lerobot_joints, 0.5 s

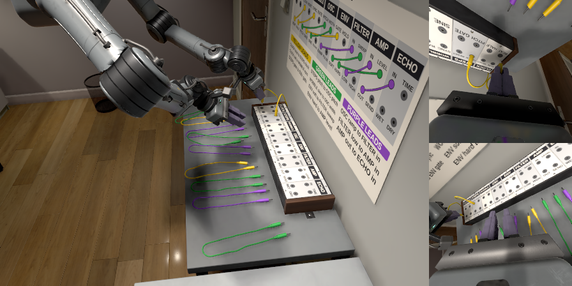R joints 55 49 -115 113 27 -56 -77, 462 -164 158, 75 12 -65, -15 -93 -34, 16. L joints 29 2 -56 68 28 -78 47, 571 52 113, 43 26 -86, -39 92 8, 5. Torso joints 670. Base. Camera 340 -974 729, 3 78 -63, 100 -8 -5
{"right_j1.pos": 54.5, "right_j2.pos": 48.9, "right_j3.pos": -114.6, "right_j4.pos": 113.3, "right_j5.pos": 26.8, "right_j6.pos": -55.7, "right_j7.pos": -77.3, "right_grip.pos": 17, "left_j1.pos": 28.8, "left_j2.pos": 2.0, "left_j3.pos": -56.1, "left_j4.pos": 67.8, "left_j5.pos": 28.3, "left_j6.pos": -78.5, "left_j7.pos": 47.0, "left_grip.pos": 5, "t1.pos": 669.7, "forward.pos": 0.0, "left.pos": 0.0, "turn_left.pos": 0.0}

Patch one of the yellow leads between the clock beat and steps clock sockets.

{"right_j1.pos": 54.5, "right_j2.pos": 42.5, "right_j3.pos": -125.2, "right_j4.pos": 107.0, "right_j5.pos": 42.9, "right_j6.pos": -55.4, "right_j7.pos": -106.4, "right_grip.pos": 17, "left_j1.pos": 28.5, "left_j2.pos": 1.5, "left_j3.pos": -55.7, "left_j4.pos": 66.5, "left_j5.pos": 28.0, "left_j6.pos": -77.2, "left_j7.pos": 47.1, "left_grip.pos": 0, "t1.pos": 669.9, "forward.pos": 0.0, "left.pos": 0.0, "turn_left.pos": 0.0}
